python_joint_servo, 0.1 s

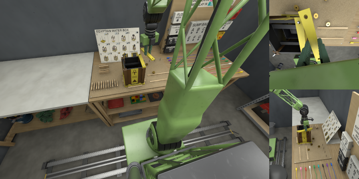R joints 7 8 125 0 46 -19, 570 -63 219, 0 0 -100, 21 -98 0, 23. Torso joints 546. Camera 11 177 599, 57 -15 -81, -25 -97 0
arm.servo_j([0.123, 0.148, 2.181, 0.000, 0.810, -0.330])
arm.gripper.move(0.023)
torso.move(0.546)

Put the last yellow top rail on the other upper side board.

arm.servo_j([0.108, 0.145, 2.182, -0.001, 0.812, -0.306])
arm.gripper.move(0.012)
